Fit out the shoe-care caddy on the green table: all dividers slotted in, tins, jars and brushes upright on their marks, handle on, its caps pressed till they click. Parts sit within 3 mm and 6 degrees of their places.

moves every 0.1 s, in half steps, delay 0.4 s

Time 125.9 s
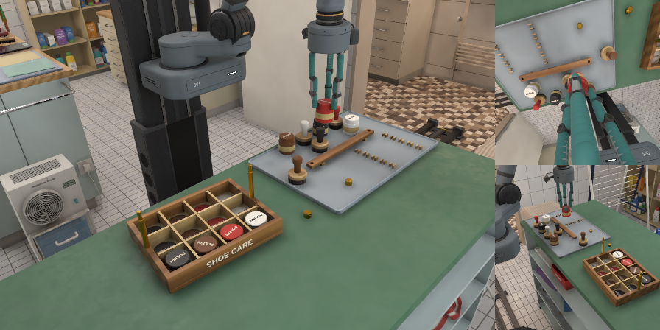C532 R544602491501600500467500406043e507496524

R420490423e469500463
R421490424
R421488424
R420488421
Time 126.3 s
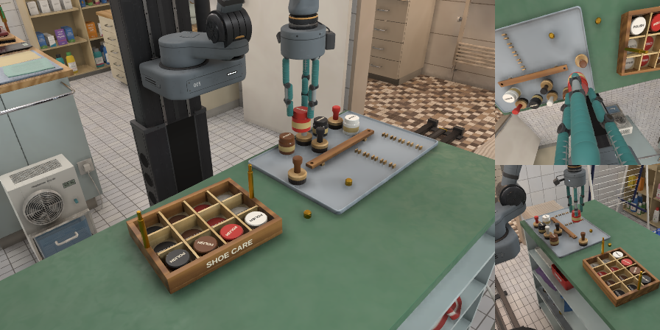C532 R524599472500600500467500406043e495494513

R420490421
R420490423
R420494423
R421502424
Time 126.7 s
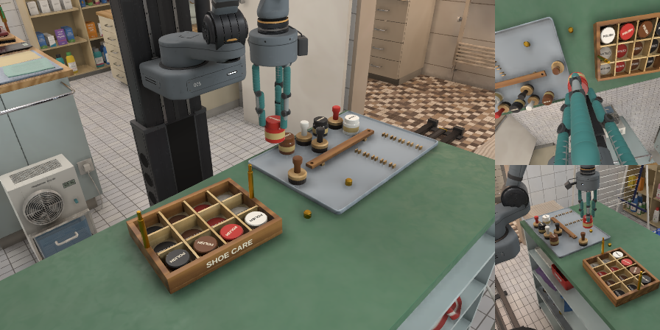C532 R509597457500600500467500406043e490495506

R423516425
R426532428
R442560445
R462584464
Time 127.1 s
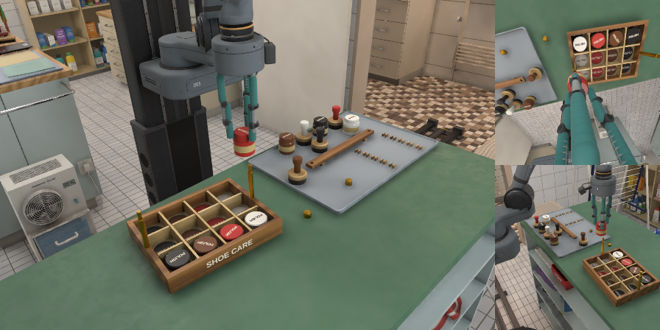C532 R491595440500600501467501406043e482497493

R482590482
R495582496
R504560502
R503536504
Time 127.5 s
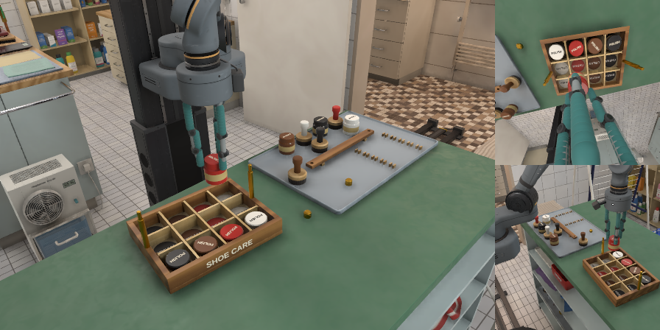C532 R476608425500600501467501406043e473504475

R503516504
hold
R500500500
hold
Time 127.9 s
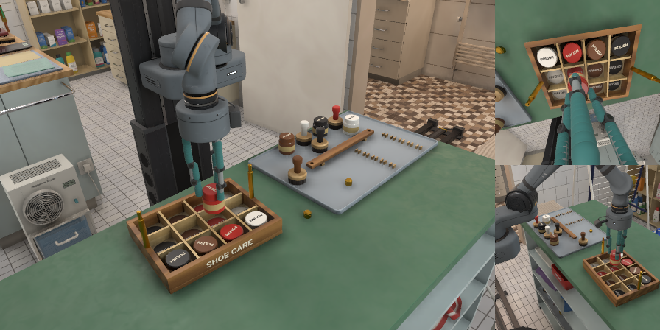C532 R475622424500600500467500406043e473509469

hold
hold
R499516502498502499500
R499532502
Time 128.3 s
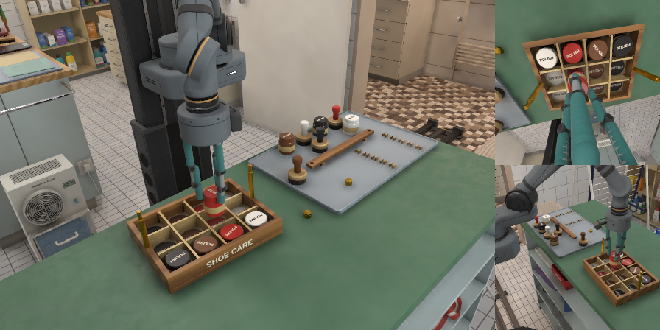C532 R475623424500600500467500406043e473510469

R500538500
R500534500
R500526500
R500516500
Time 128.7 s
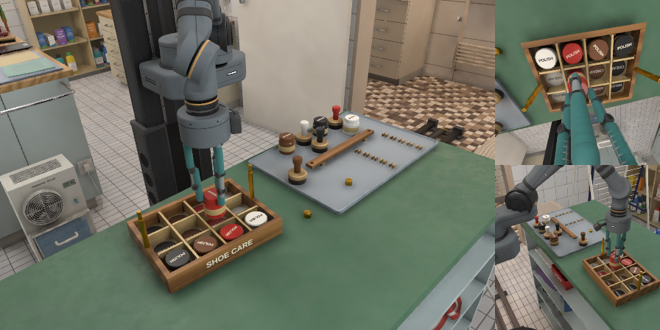C532 R475626425500600499466500406043e473512467

R500508500
hold
hold
hold
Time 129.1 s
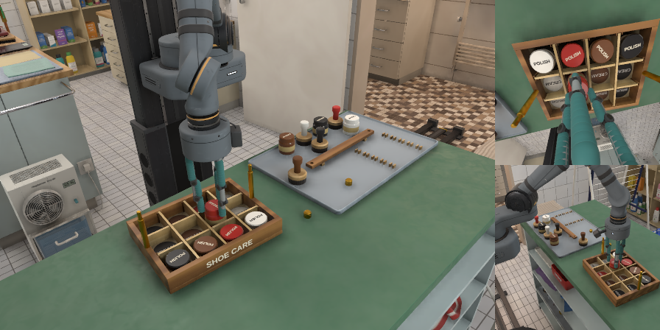C532 R475632424500600499466500406043e473515465

R500500500500500500510
R500500500500500500507
hold
hold
hold
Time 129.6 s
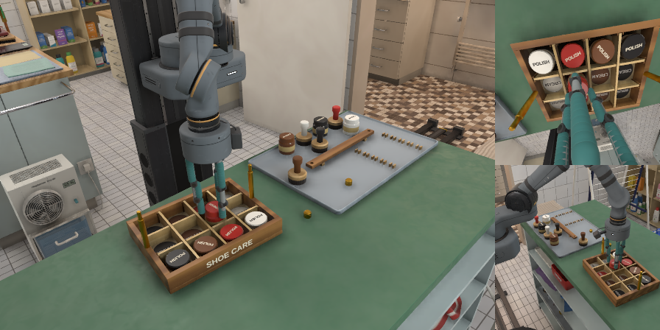C532 R475633424500600499466499406043e473515464

hold
R500478500
R501454503
R505428507
R510412516500500500504
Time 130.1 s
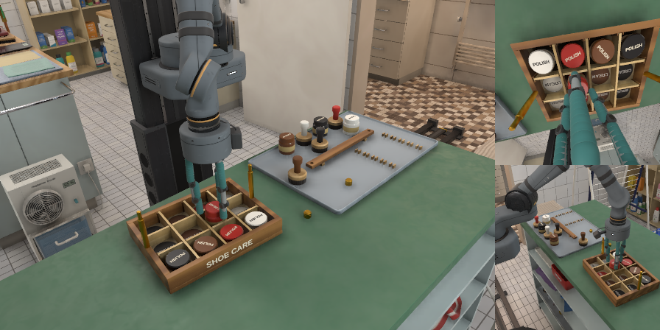C532 R475633424500600499466499406050e473515464

R526418537e519456567
R544434561
R555456578
R559474584
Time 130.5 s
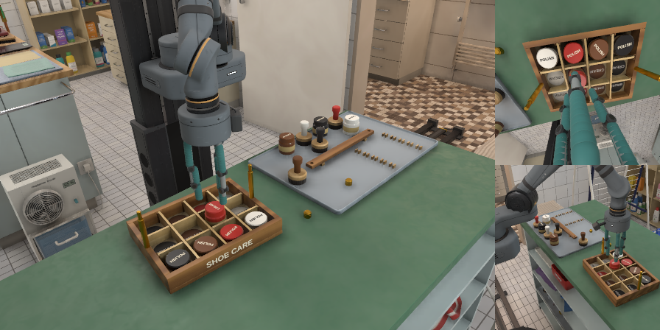C532 R476618426500600499466499406051e474507472

R561488585
R563496586504502500500
R564502589
R562504588
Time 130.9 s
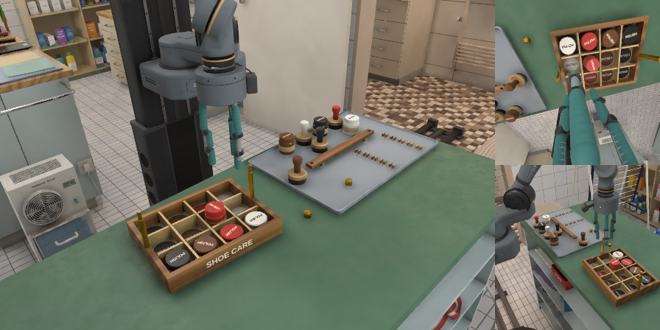C532 R485608439500600498466498406054e478500485

R562504588
R562504588
R560504587500500500500
R560504587
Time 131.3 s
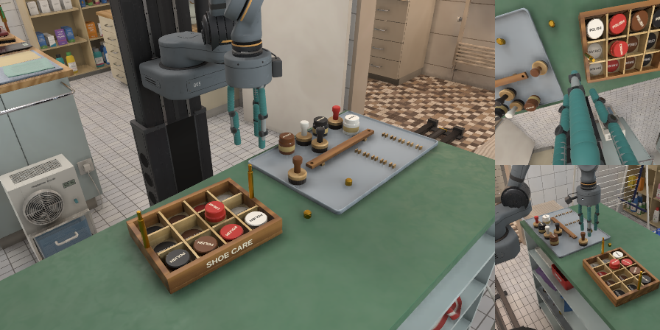C532 R499608458500600499465500406054e486496500

R562504588
R563504586
R561504585503502499500
R560504587
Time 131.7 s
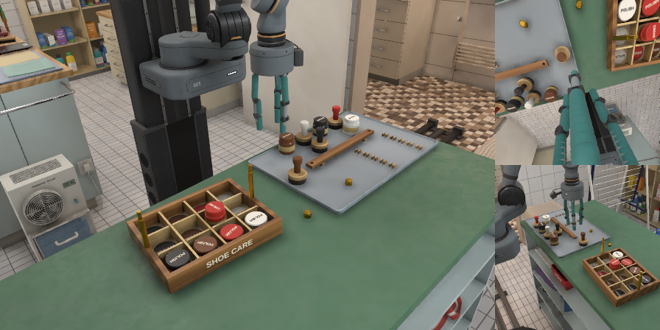C532 R512608478500600499465499406054e492494514

R560504587
R562504588
R563508586
R561512585
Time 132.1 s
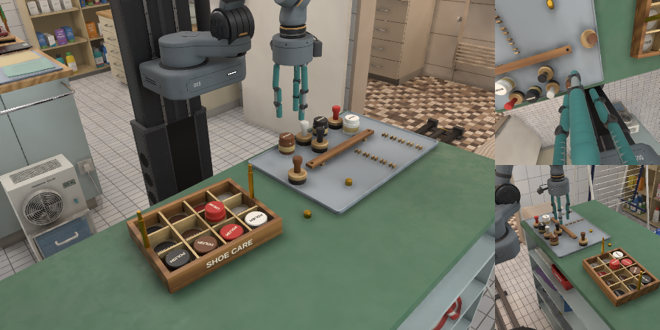C532 R526609497500600499464499407054e498493527

R558524582
R554538575
R540552555e554528522
R524560532500500500500e553532510
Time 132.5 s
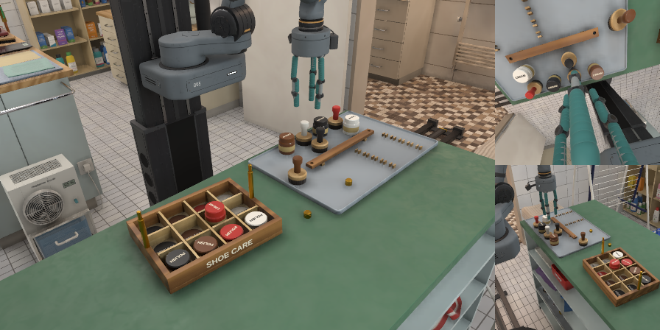C532 R539611516500600499464499407054e504494537

R509550513e539526497
R502532501501500498500e521516493
R499516497
hold
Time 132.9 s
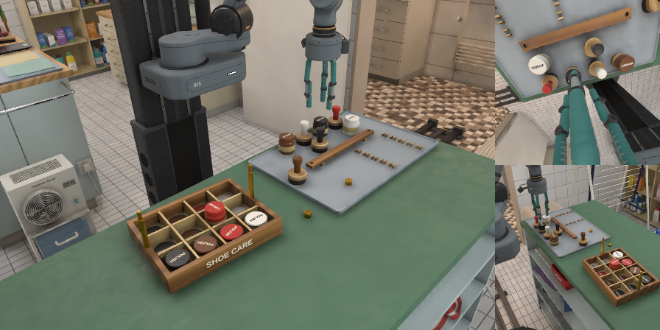C532 R549620531499600500464499407054e515499544

hold
hold
hold
R501516498
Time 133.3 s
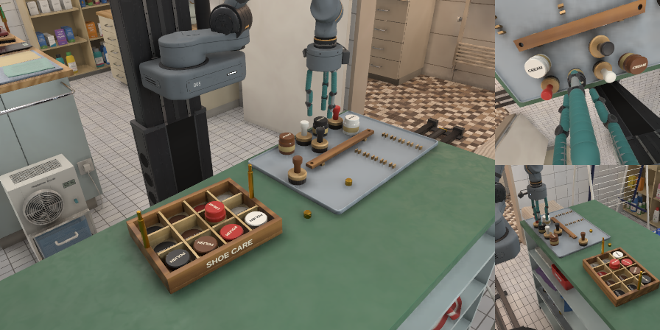C532 R550627532500600500464500407054e521503543

R503532499
R503534499
R501526498500500500486
R500514500
R500504500
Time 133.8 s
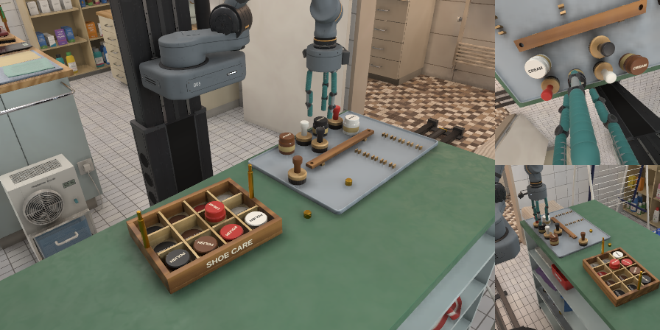C532 R550629532500600500464500407054e524505542

hold
hold
R500478500
R500450500500500500497
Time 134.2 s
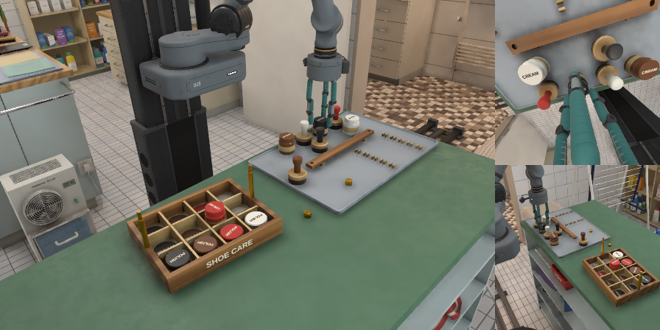C532 R551634532500600500464500407047e526507541

R496422498
R490404488
R474408467500502500500
R456424445
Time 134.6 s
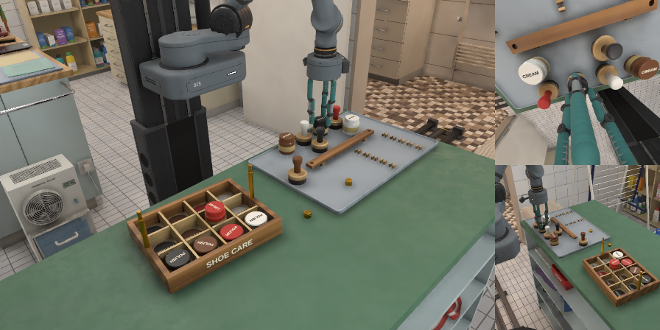C532 R551632532500600500464500407043e525506542

R442450427502504501500
R434470417
R429484412499504502500
R429492412499504502500
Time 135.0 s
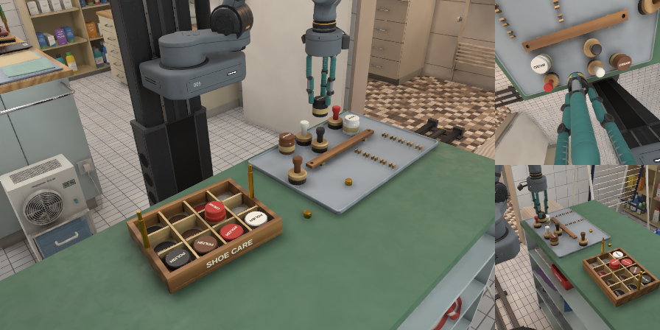C532 R546611527500600500463500407043e506495544

R428498414499504502500
R428502411499504502500
R429504412499504502500
R429502412499506502500e485504448
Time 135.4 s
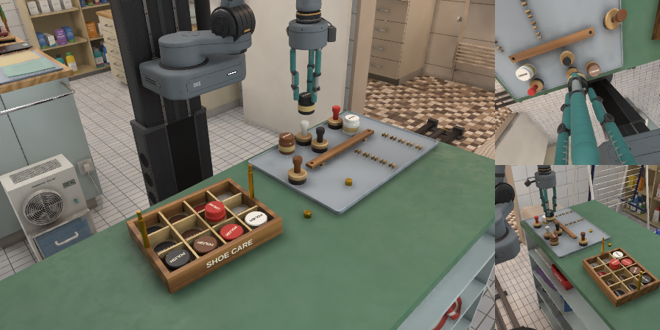C532 R532605509501600500460500408043e497492536

R429502412
R428502414500504500500
R429502412500504500500
R429502412499504502500
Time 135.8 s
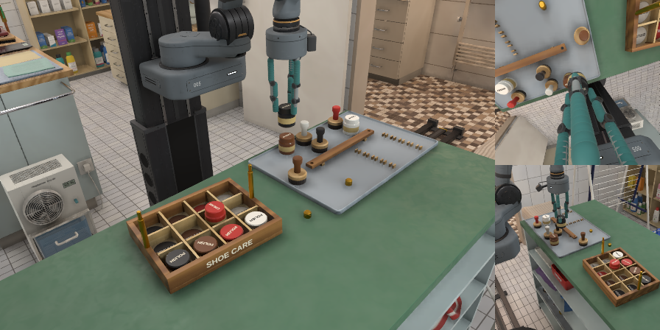C532 R519605492500600500458500409043e493492527

R430502415497504501500
R430502415497506501500
R431500413
R429502412499504502500
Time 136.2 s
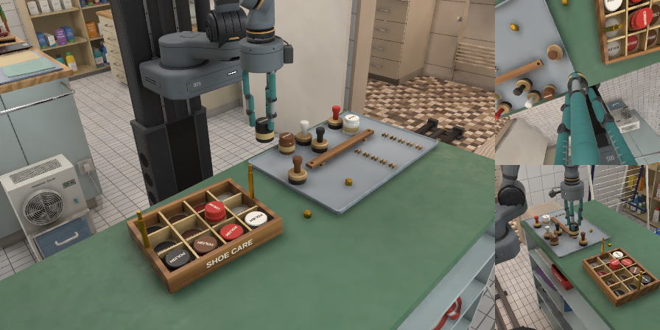C532 R503606472501600501455501411043e488493513

R431502413498504499500
R431502413498504499500
R429502412497504501500
R429502412497504501500
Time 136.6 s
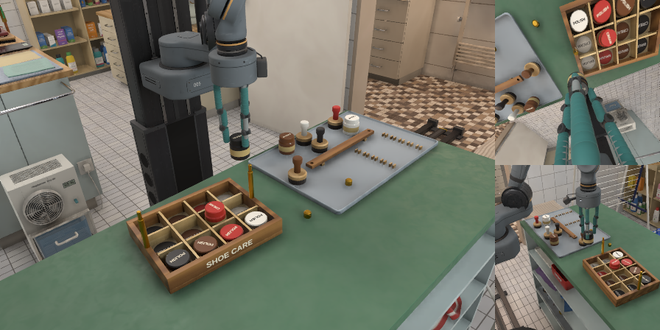C532 R488606453500600501452501412043e481495498

R431504413498504499500
R430508415498504499500
R432518416497504501500
R437532420497504501500
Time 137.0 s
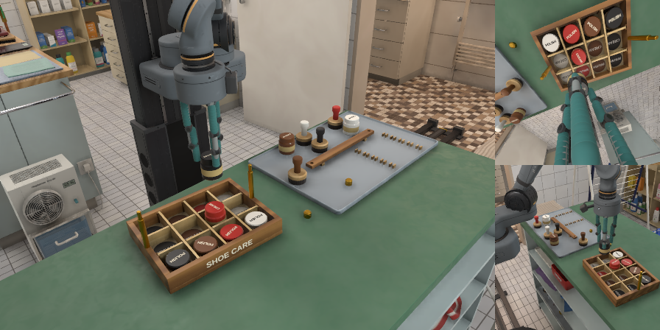C532 R472607434500600501449501414043e472500482

R452550439
R470562461498502499500
R488552483
R499536497
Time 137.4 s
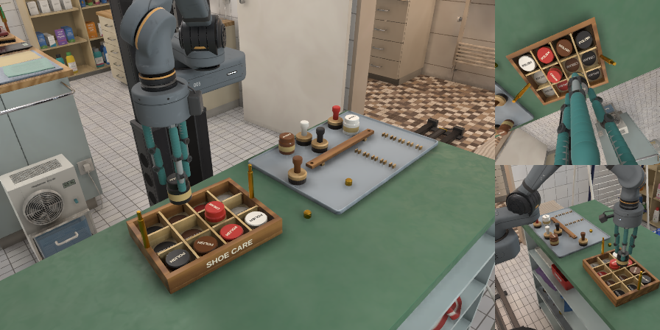C532 R457609415500600501447501415043e461508467

R504516502
R502504501
hold
hold
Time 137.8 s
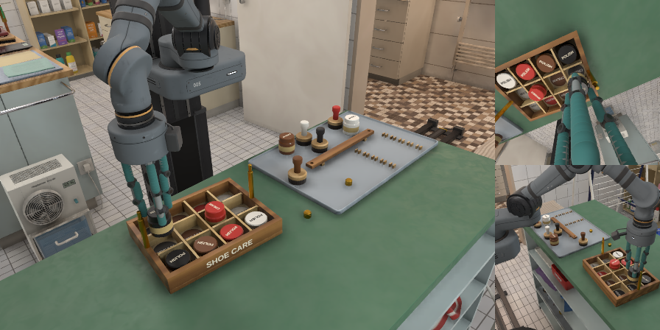C532 R449621405500600501445501416043e455518456

hold
hold
hold
R499516502499500502500
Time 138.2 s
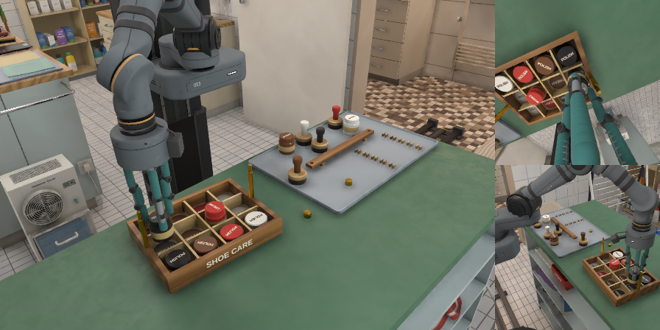C532 R449623405500600500445500416043e455519455

R497530501498500504500e509518495
R497536501
R500536500
R500528500
R500518500
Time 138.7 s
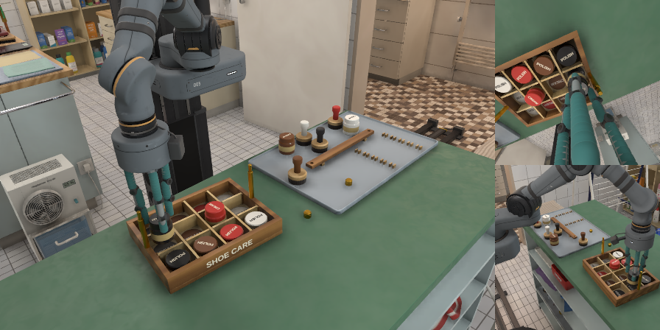C532 R449625406500600500446500416043e455519455

hold
hold
hold
hold
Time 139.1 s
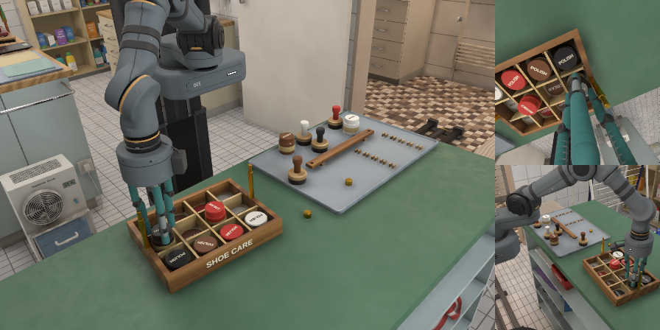C532 R449633405499600500445499416043e456524453

R500500500500500500507
hold
hold
hold
hold
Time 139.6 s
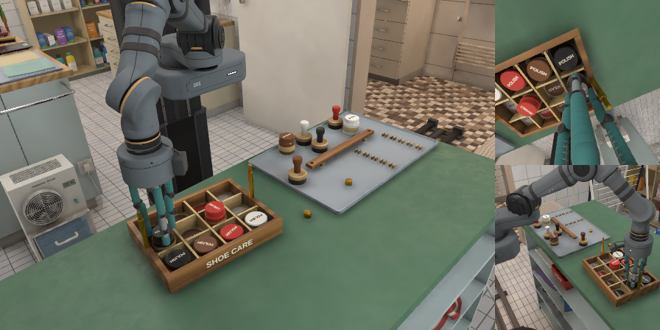C532 R449633405499600499445499416043e456524453

hold
R501478503
R505454509500500500504
R519436529
R539430552
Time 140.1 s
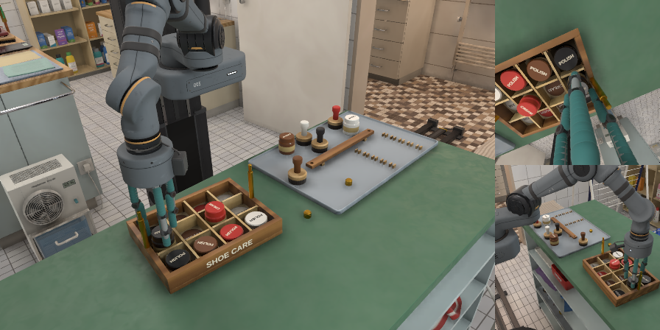C532 R449633405499600499445499416050e456524453

R555444574
R563464586
R565480590503502499500
R567490591
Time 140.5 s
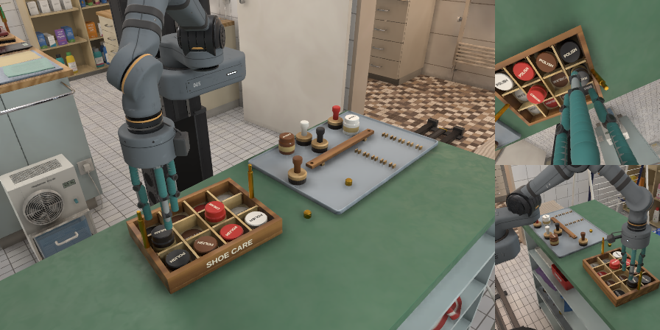C532 R452622410499600499445498416050e458518458

R567494591
R568496593
R568496593
R566496592
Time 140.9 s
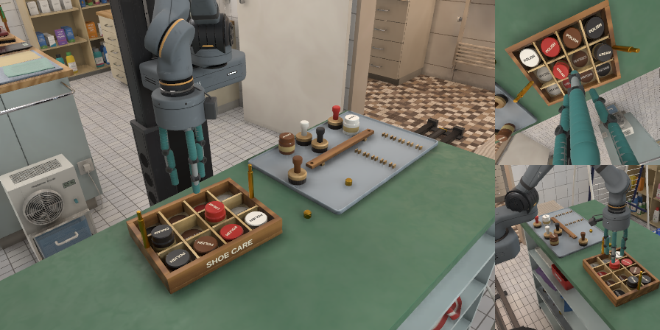C532 R465615428499600499445498417054e467506474

R565496590503502499500
R565496590
R566496592
R566496592
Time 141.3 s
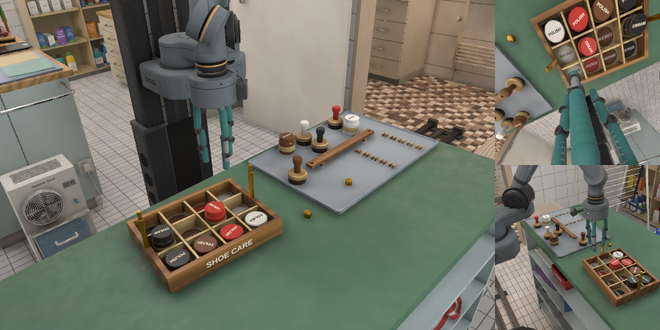C532 R480614449499600499445499417054e477499489

R567496591
R565496590e533494574
R565498590503502499500e534498577
R566500592e531502573
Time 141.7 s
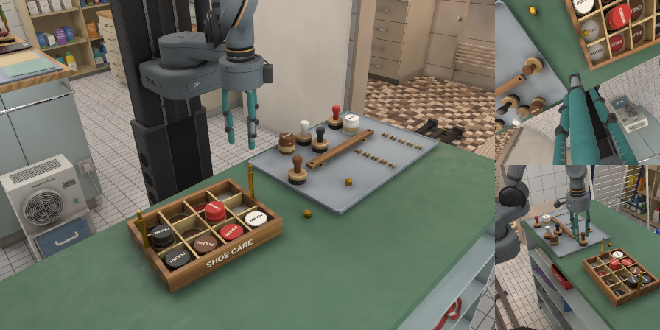C532 R495613469500600499444499417054e485495505

R565512590e532506562
R560526583e535512546
R547546563e540522519
R531560542e540530495
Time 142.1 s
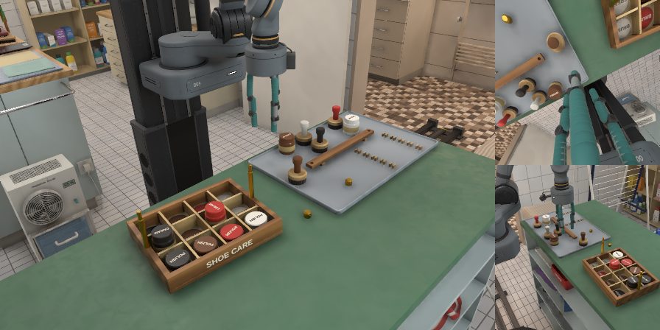C532 R511612492500600500443500418054e494494526

R514552518
R505534504
R500518500
hold
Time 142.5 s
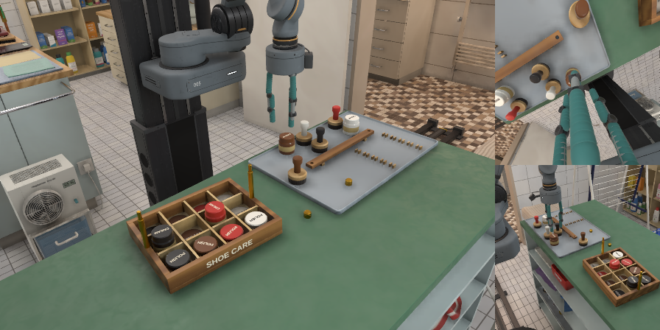C532 R521622506499600500443500418054e503498531

hold
hold
hold
R498516499500502500500
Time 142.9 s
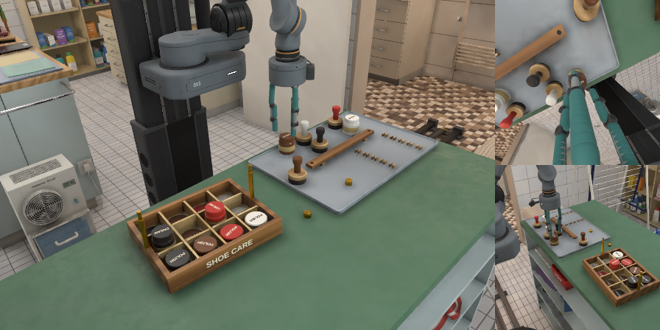C532 R522627507500600500443500418054e506501528

R498532499
R498532499
R500522500500500500486
R500512500
R500506500
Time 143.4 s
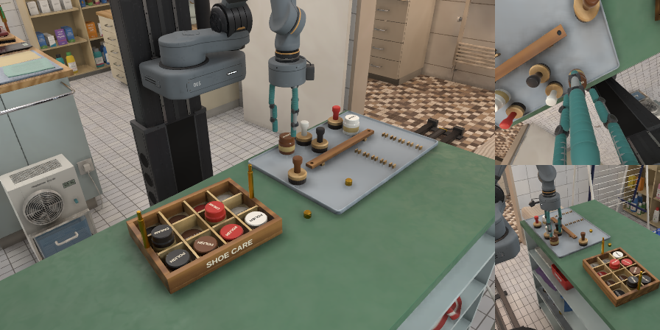C532 R522628506500600500443500418054e506501527

hold
R500500500
hold
hold
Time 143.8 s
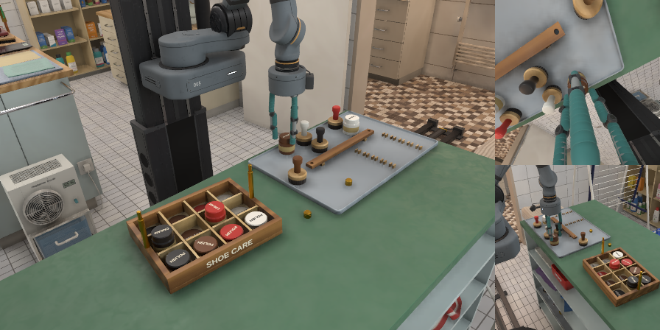C532 R522634506500600500442500418046e509505523

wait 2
R498480499
R496458494
R485436480
R475426461
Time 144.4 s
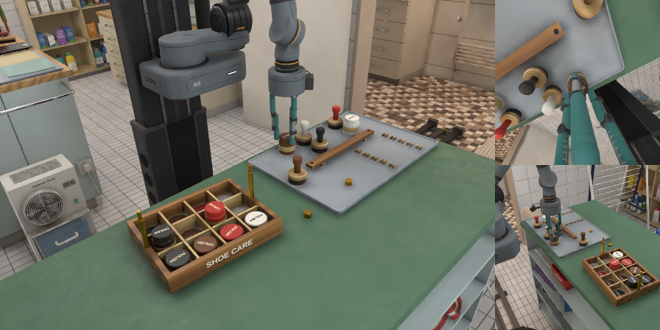C532 R522634506500600500442500418043e509505523

R462434441500498500500
R452448425500496500500
R447462416502496501500
R444474415501496503500
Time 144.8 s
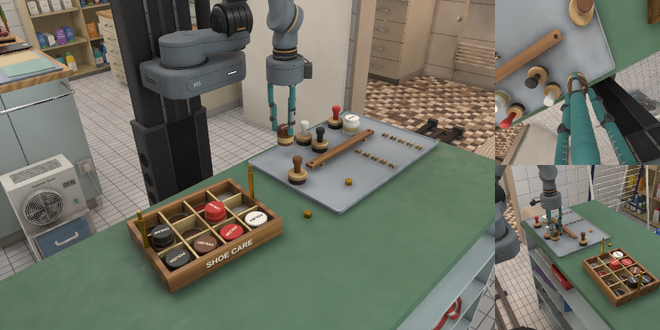C532 R520623503500600500443500418043e504500528

R444482415499496502500
R444486415497496501500
R443488412497496501500
R443488412500494500500
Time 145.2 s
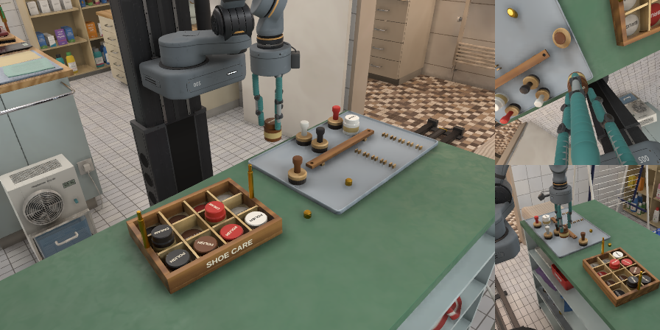C532 R509612487500600501445501417043e495495525

R443488412500494500500
R443490412
R444490415498496499500
R442490414498494499500
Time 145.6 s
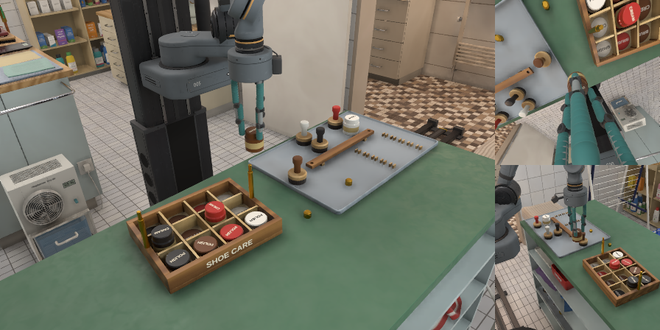C532 R495609465500600501448501414043e488496509

R441490411497496501500
R443494412497496501500
R444502415498496499500e465532434
R444510415498496499500
